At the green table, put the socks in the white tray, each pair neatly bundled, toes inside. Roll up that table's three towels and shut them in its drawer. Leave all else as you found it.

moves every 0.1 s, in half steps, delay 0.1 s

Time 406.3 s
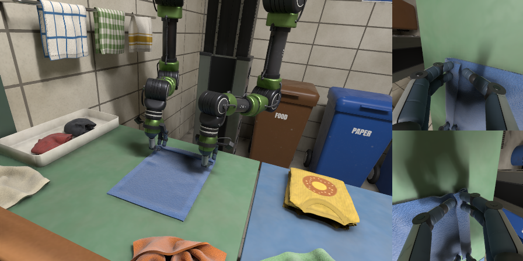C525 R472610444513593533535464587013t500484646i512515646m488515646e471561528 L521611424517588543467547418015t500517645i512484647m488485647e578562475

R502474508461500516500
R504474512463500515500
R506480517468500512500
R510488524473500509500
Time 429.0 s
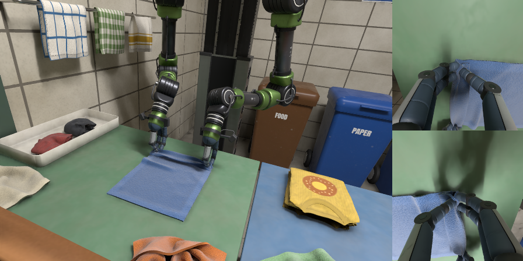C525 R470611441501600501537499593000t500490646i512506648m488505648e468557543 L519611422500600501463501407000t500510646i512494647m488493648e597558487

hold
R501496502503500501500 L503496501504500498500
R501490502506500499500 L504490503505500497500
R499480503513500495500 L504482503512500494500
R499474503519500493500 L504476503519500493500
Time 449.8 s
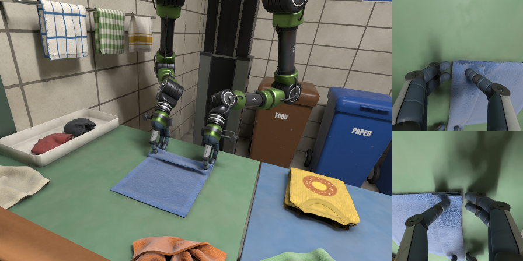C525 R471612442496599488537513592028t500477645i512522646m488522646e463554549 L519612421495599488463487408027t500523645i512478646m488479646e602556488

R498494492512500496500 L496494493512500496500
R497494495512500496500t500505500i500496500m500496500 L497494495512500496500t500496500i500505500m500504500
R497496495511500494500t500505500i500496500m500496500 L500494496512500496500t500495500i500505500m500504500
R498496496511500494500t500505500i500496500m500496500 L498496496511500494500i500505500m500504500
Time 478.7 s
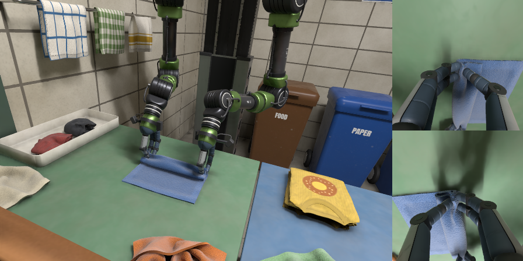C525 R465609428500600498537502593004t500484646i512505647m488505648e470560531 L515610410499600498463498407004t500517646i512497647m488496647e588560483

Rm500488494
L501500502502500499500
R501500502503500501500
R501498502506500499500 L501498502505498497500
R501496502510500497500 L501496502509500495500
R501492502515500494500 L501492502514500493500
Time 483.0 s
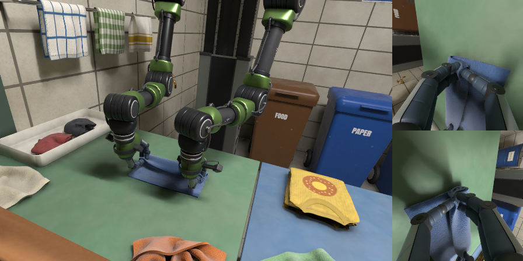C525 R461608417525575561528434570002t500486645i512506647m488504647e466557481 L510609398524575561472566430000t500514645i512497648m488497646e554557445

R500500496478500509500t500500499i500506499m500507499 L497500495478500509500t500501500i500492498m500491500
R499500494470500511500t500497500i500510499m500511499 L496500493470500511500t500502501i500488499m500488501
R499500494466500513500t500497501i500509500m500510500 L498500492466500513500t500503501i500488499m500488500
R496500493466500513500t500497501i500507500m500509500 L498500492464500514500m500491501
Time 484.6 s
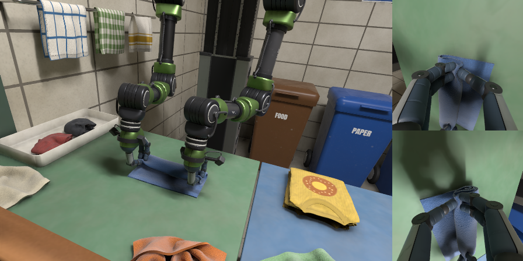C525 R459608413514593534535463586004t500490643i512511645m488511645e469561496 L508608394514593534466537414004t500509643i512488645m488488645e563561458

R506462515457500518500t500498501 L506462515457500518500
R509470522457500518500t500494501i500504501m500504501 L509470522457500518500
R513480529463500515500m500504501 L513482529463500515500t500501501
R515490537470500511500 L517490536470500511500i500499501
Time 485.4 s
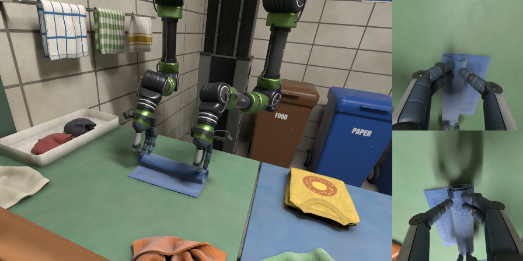C525 R463602422500600499537501593015t500483645i512515647m488515647e471562524 L512602402500600499463499407008t500512645i512487647m488486646e581562478

R506500517 Lt500505500
hold
hold
L501500502
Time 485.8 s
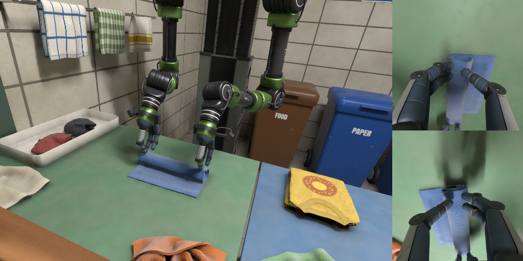C525 R464602424499600498537503593016t500483645i512515647m488516647e471561527 L513602405499600498463497407016t500517645i512484647m488484646e583561479

hold
Rt500497500i500504500m500503500 L502500504t500504500i500496500m500496500
R504500507495500503500t500493500i500508500m500507500 L505502509494500501500t500507500i500492500m500493500
R507502514488500504500t500493500m500507500 L506502515488500504500i500493500
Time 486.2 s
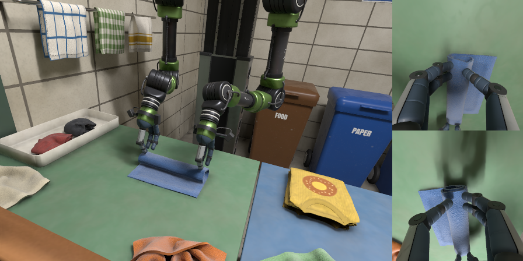C525 R464602424499600497537503593021t500480645i512518647m488518647e471561527 L513602405499600497463497407022t500520645i512481647m488481646e584561480

R510506524483500506500 L509506522483500506500
R511512530478500509500 L510512528478500509500
R510518524476500510500 L510518524476500510500
R506524517478500509500 L506524517478500509500
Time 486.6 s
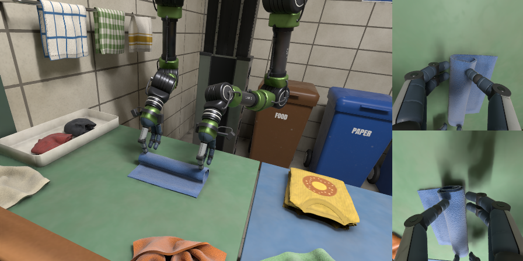C525 R465603428494599487537514592030t500475645i512523647m488523647e469559537 L514604408495599486464485408030t500524645i512477647m488477646e592560485

R504532507481498507500 L504532507481500507500
R502538504487498505500 L502538504487500505500
R501536502490498503500 L501536502491500505500
R500530500 L501530502
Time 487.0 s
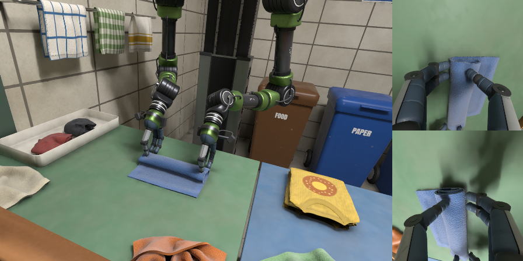C525 R465609428491597478536524590031t500475645i512523647m488523647e467557542 L514609409491597478464476410030t500524645i512477647m488477646e596558487

R500518500
L501510502
hold
hold
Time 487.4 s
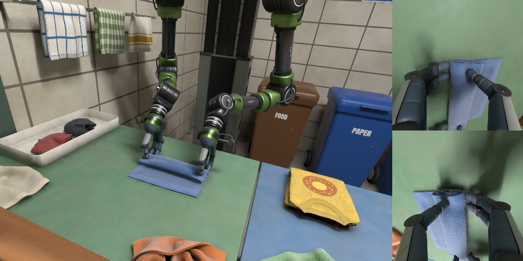C525 R465611428491597477536525590031t500475645i512523647m488523647e467557543 L514611409490597477465475410031t500525645i512477647m488477646e597558487

hold
R499500498498502501500t500503500i500496500m500496500 L499502498500500500500t500497500i500504500m500503500
R498498496t500505500i500495500m500495500 L498500496497500499500t500496500i500505500m500504500
R498496496496500502500i500495500m500495500 L498498496496500500500t500496500i500505500m500504500
R499496498496500502500t500505500i500494500m500495500 L499498498496500502500t500496500i500505500m500504500
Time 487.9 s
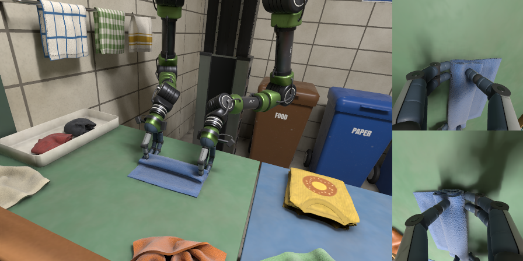C525 R465611428490597476536526590024t500478646i512520647m488520647e467557543 L514611409490596475465473410025t500522645i512480647m488480646e597558487

R499496498495500503500t500505500i500494500m500494500 L499498498496500502500t500496500i500505500m500504500
R500498500495500503500t500505500i500494500m500494500 L500498500496500502500t500496500i500506500m500504500
R500498500495500503500t500506500i500494500m500494500 L500498500495500503500t500495500i500506500m500505500
R500498500494500501500t500501499i500493499m500493499 L500498500495500503500t500495500i500506499m500505500
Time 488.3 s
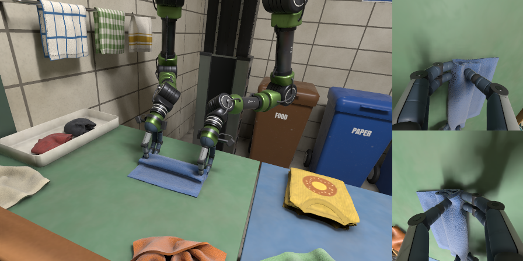C525 R465610428489596473535529589018t500480646i512515648m488516648e467557544 L514611408489596473465471411019t500520646i512485647m488483647e598558487

R500498500494500501500i500493499m500492499 Lt500495500i500507499m500505500
Ri500492499m500492499 L500498500496500500500t500499500m500505500
Ri500493499m500493499 Li500506500m500506500
R500500500498500501500t500501500i500493499m500493499 Li500506499m500506499
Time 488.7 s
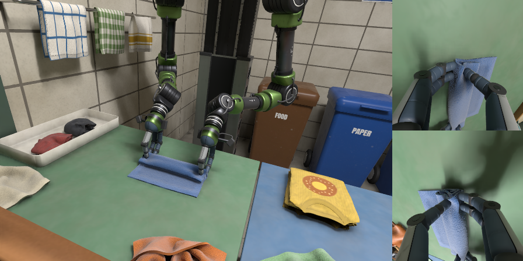C525 R465610427489595470535532588013t500479646i512509647m488510648e466556545 L514610408488595470465468412014t500520646i512490647m488487647e599557487

Ri500493499m500493499 Li500506499m500507499
Rt500501500m500493499 Lt500498499i500507499m500507499
Ri500493499m500492499
Rt500505498i500496498m500496498 Li500506499m500507499
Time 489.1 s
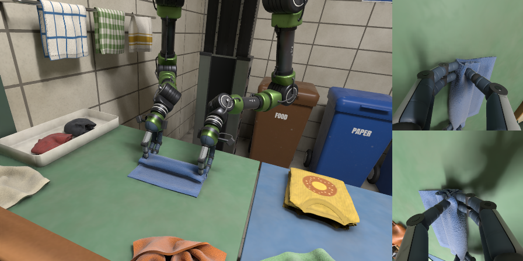C525 R465610427488595470535532588011t500477646i512505648m488506648e466556545 L514610408489595470465468412012t500522647i512494647m488491647e599557487

Rt500510497i500494497m500493496 Li500506499m500507499
Rt500515495i500491495m500490495 Lt500497499m500507499
Lt500494498i500504498m500504498
Lt500490497i500506497m500506497
Rm500491496 Lt500485495i500509495m500509495
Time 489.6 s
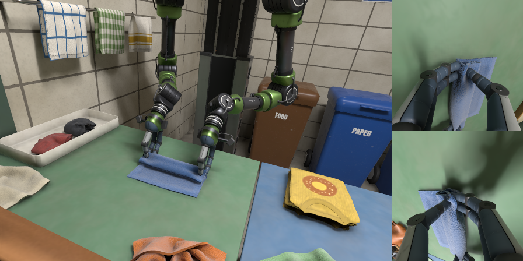C525 R465610427488595470535532588007t500480645i512504647m488504647e466556545 L514610408489595470465468412010t500522646i512496647m488494647e599557487

Lt500484495i500510495m500510495
R500500500502500499500 Lt500485495
R500498500504500500500 L500500500504500500500
R500498500506500499500 L500498500506500499500
R499496498510500497500 L502498499512500496500
R499496498515500494500 L501496497515500494500
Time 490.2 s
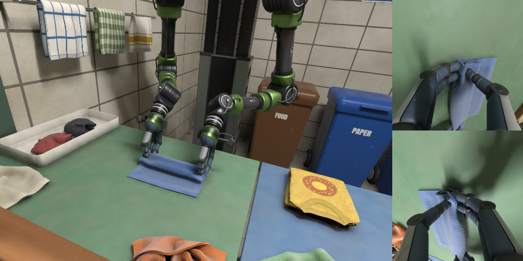C525 R465610427489595472535530589007t500480645i512504647m488504647e467557544 L514610408489595472465470411009t500521646i512496647m488494647e598558487

R499494498520500492500 L501494497520500492500
R499494498526500489500 L499492498524500490500
R499492498529500487500 L499492498529500487500
R499490498534500487500 L499490498534500487500
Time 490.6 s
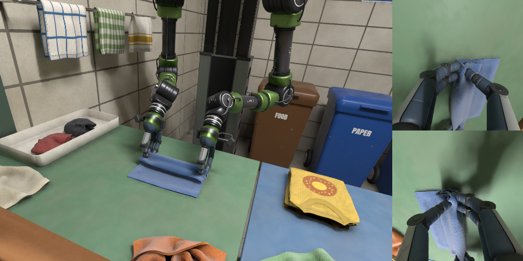C525 R465609427493598483537518591006t500480645i512504647m488504647e469559538 L514609408493598483464481409009t500521646i512496647m488494647e592559485

R498488496537500485500 L498490496537500485500
R498488496539500484500 L498488496539500484500
R498488496541500483500 L500488496539502484500
R498486496541500483500 L501486497541502483500
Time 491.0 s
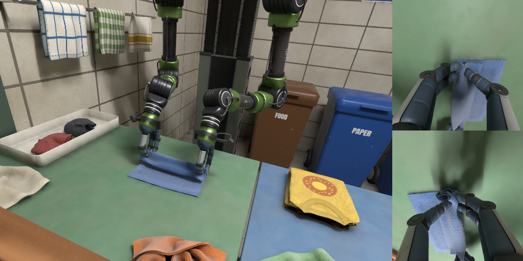C525 R465607427501600503537497593006t500481645i512504647m488504647e471561526 L514608408501600503464503407008t500520645i512496647m488494647e582562479

R499486498541500483500 L501486497541500483500
R499484498539500484500 L499484498541500483500
R498484496539500484500 L498484496541500483500
R496482497540500486500 L498482496539500484500
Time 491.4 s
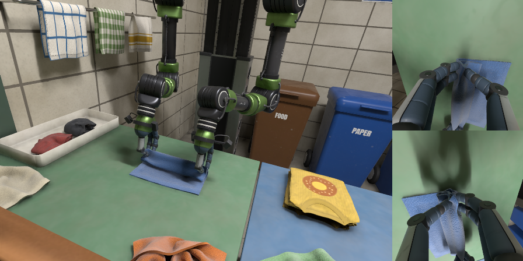C525 R465605427511596525536473589006t500482645i512504647m488504647e471562512 L514606408510596525465527411008t500520645i512495647m488494647e572562469

R497484495541500483500 L499484494539500484500
R497486495541500483500 L499486494541500483500
R497492495543500482500 L499492494544500484500
R497496495544498484500 L499498494544500484500
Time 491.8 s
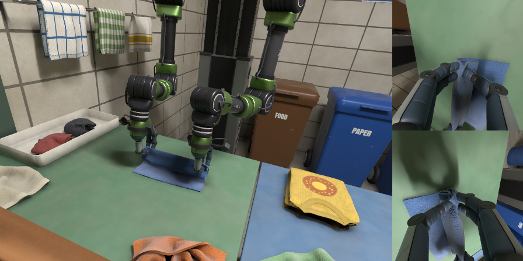C525 R465603427519587546532450580005t500482645i512504647m488504647e469561498 L514603407519587546468550419008t500519645i512495647m488494647e563561459

R497500495545498483500 L499502494545500483500
R496504493545500483500 L499504494544500482500
R496506493543500482500 L498506492543500482500
R496506493537500485500 L498506492537500485500
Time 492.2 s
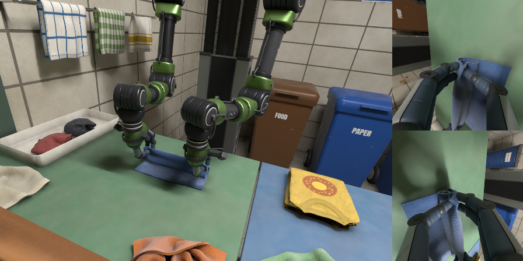C525 R464603426526570566526429565005t500482644i512504647m488504647e467558484 L514604407526570566474571435007t500519645i512495647m488493647e556558448

R494506489529500487500 L495506487530500489500
R494506483520500492500 L494506483520500492500
R490506476 L490504476
R487504471506500499500 L489504470505500497500
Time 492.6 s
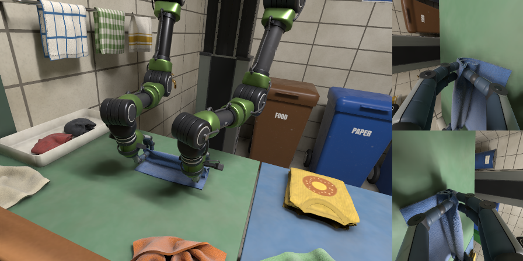C525 R463604424531556577521417552005t500482644i512504647m488504647e464555475 L513605404530556577479583448007t500518645i512495647m488493648e550554440

R485504467 L487504466
R485502467498500501500 L489502465498500501500
R487504466492500502500 L488504468492500502500
R489504470485500506500 L490504472485500506500
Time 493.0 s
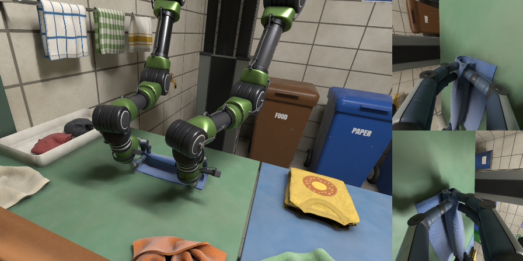C525 R461605418531555578520417551005t500482644i512504647m488504647e463552469 L510605399531555577479583449007t500518645i512495647m488493648e547551435

R491506478478500509500 L491506478478500509500
R492510484472500512500 L494508483472500512500
R495510491472500512500 L497510490472500510500
R500508496474500511500 L498510496473500509500
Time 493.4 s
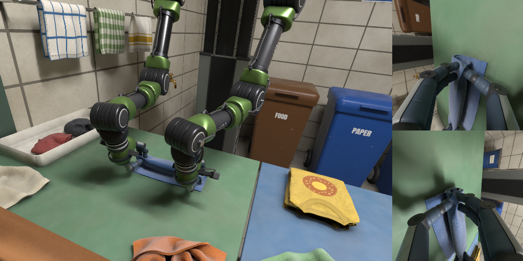C525 R459606414528565570524424561005t500482645i512504647m488504647e464553472 L509607395528566570475576439007t500519645i512495647m488493647e549553437

R502506499480500508500 L499506498480500508500
R502504499485500506500 L500504500485500506500
R501502502490502503500 L501502502491500505500
L499502503495500503500
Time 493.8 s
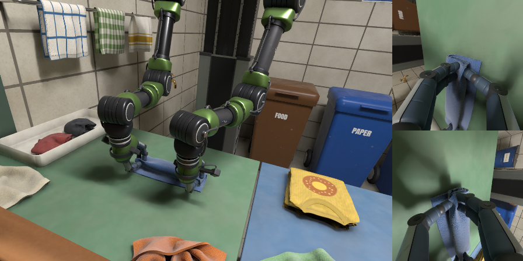C525 R459608413525574563527433569005t500482645i512504647m488504647e465555476 L508608394525574562472567431007t500519645i512496647m488494647e551555441

R501500502496500502500
hold
L501498502
hold
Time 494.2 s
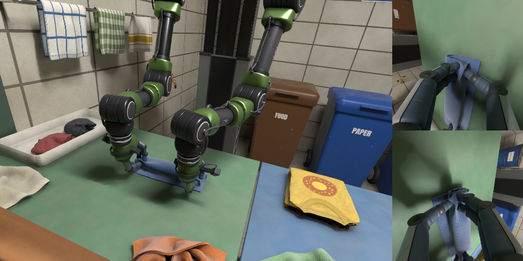C525 R459608413524575561528434570005t500482645i512504647m488504647e465556477 L508608394524575561472566430007t500519645i512496647m488494647e552555442

hold
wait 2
R499500498490500503500i500492497m500493497 L499500498488500504500t500489496i500509496m500509496
R497500495480500508500t500507498i500499498m500499498 L499500494480500508500t500492498i500502498m500503498
R496500493470500511500t500503500i500508500m500508500 L498500492470500511500t500496499i500493499m500494499
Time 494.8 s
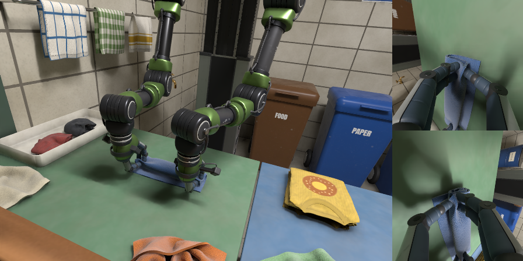C525 R459608413523578558529437573006t500482645i512504647m488504647e465556479 L508609393523578558471562427007t500519645i512496647m488494647e553556443

R497500490466500513500t500501501i500511500m500512500 L497500490466500513500t500498500i500488500m500490500
R497500490466500513500i500511500m500511500 L495500491466500513500t500498500i500489500m500491500
R497502490468500512500t500501500i500508500m500509500 L495500491468500512500i500491500m500493500
R496500493478500509500t500501500i500503500m500506500 L497500495478500509500i500496500
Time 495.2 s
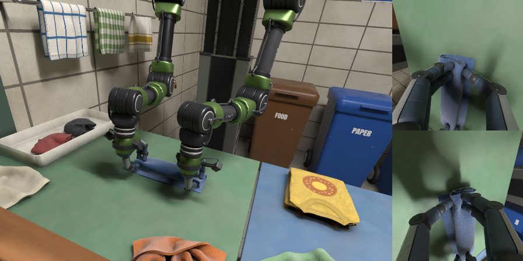C525 R458608411517589543532454583016t500482646i512516647m488516646e467559487 L507609391517589542467546417017t500517645i512484647m488483647e557559450

Rm500501500 Li500499500
Ri500499500 Li500501500m500500499
Rm500498500 Lt500497499i500502499m500503499
Rm500498500 Lt500493497i500505498m500506498
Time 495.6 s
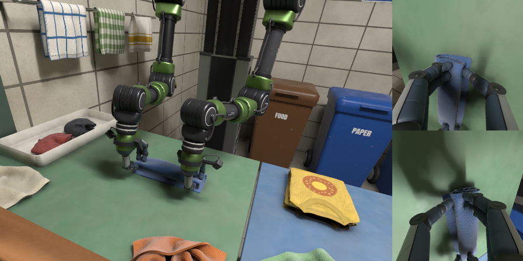C525 R458609410515591538533459585017t500483646i512517647m488518646e468560489 L507609391515591538466541415017t500517645i512483646m488482646e558559452

Rm500498500 Lt500490496i500507498m500509498
Rm500498500 Lm500508498
R501498502498500501500m500498500 L502496499498500501500
R500496500m500498500 L500492496t500498500m500504499
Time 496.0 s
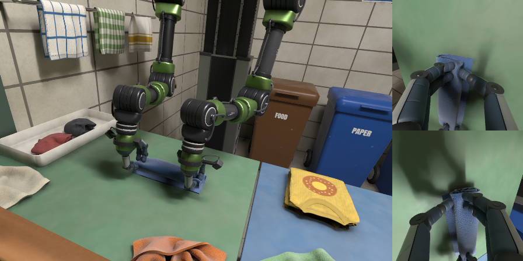C525 R458609410515591538534459585016t500483646i512517647m488516647e468560489 L507609391515591538466540415007t500510643i512487645m488486646e558559452

R501488497495500503500 L501482497488498504500t500500501i500501500m500502500
R501480497490500503500 L500470500480498508500t500501501i500500501m500501500
R500468500481500507500 L502458508468500512500t500501501i500499501
R503460505472500510500 L504450512463500515500m500501500
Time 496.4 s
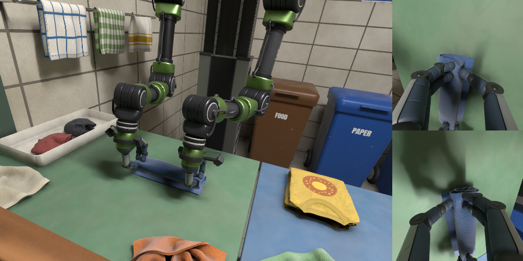C525 R458606409513593534534464587015t500483646i512516647m488515647e468560491 L507605390512595529465531412009t500512644i512487646m488486646e561560456

R506458512464500514500m500501500 L512446505466498513500
R510460515463500515500 L521442489480494508500
R519464510464500514500 L534442465493488504500t500504501i500499501m500499501
R531470504470500511500 L545442443500482500500t500505501i500498501m500497501
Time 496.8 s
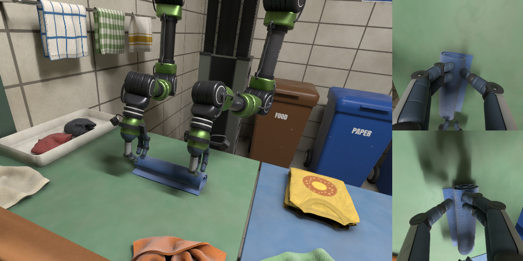C525 R459600410506599514536485592016t500483646i512516647m488516647e470562502 L509596389505599515466516407009t500513645i512486646m488486646e565562461

R550476497474500511500 L554440430502478499500i500498500
R563480495476500510500 L555436424502476499500
R570484496478500509500 L549432430497476499500
R570490496480500508500 L541430436496478500500
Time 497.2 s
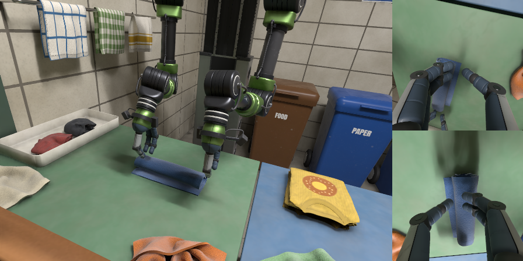C525 R467597409500600500537500593016t500483646i512516647m488516647e471562509 L518587377503599517478517404016t500517645i512484646m488484647e562560453

R565494496479500507500 L531426443489478501500
R563498496480500506500 L526424446483478502500
R561502496480500506500 L520426451479478502500
R561504496483500506500 L515432459476482501500
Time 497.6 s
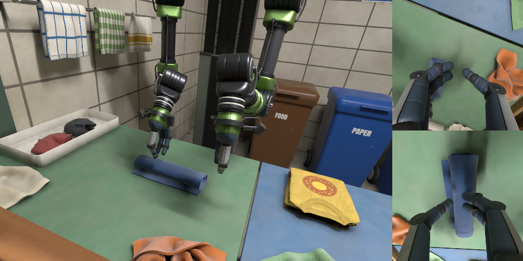C525 R478596408496599489537512592016t500483646i512516647m488516647e471562513 L522575367500600509490509401016t500517646i512484646m488484647e560558447

R555506497485500506500 L509448470480486501500
R548506498488500504500 L506464481487490500500
R536504500490500503500 L502478490
R522502500 L501490497496498500500
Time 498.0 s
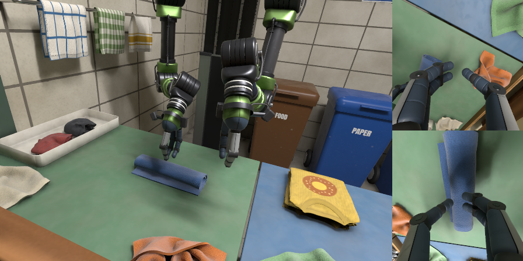C525 R486597407493598482536520591016t500483646i512516647m488516647e470562514 L523568363500600501497501400016t500517646i512484646m488484647e559558445

R512502501
hold
hold
hold
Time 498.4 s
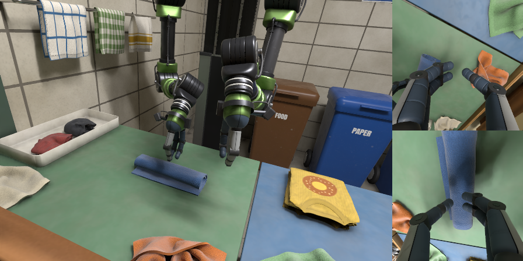C525 R487597407492598481536521591016t500483646i512516647m488516647e470562514 L523568363500600500497500400016t500517646i512484646m488484647e559558445

R500508500t500494500i500505500m500505500
R497518499t500486500i500514500m500514500
R497530499t500478500i500521500m500521500
R497540499t500477500i500524500m500524500
R498548501i500517500
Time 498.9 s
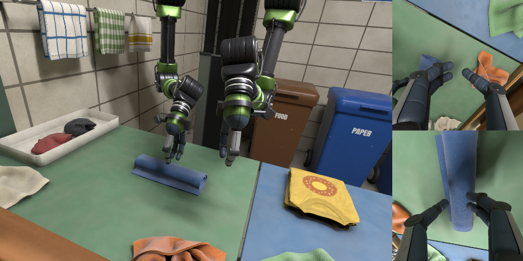C525 R487600406493598481536521591047t500467646i512531647m488531647e470562514 L523568363500600500497500400016t500517646i512484646m488484647e559558445

R499550503502500499500
R499546503
R501536502504500498500
R501522502
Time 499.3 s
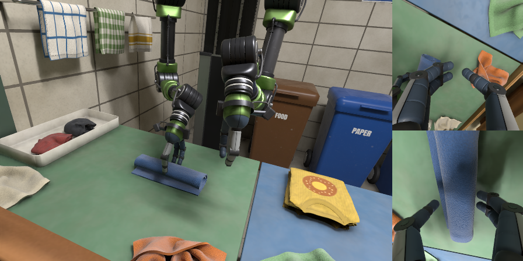C525 R487608406493598482536520591071t500455646i512544647m488544647e470562514 L523568363500600500497500400016t500517646i512484646m488484647e559558445

hold
hold
hold
hold
hold
